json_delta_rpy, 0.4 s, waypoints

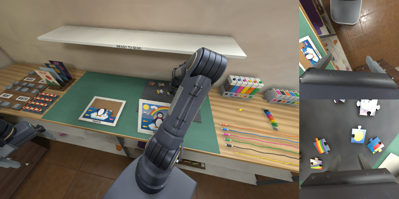R 206 -602 60, 0 0 -100, -83 56 0, 56. L 437 88 240, 0 0 -100, 0 100 0, 110. Base. Head -53 49. Camera 19 -64 675, 39 -53 -75, -80 -60 0

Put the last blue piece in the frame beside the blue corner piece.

{"right": {"position": {"x": -79.5, "y": 31.3, "z": 0.2}, "rotation": {"roll": 0.0, "pitch": -0.1, "yaw": 32.2}}, "left": {"position": {"x": 0.1, "y": 0.1, "z": 0.0}, "rotation": {"roll": -0.1, "pitch": -0.1, "yaw": 0.0}}}
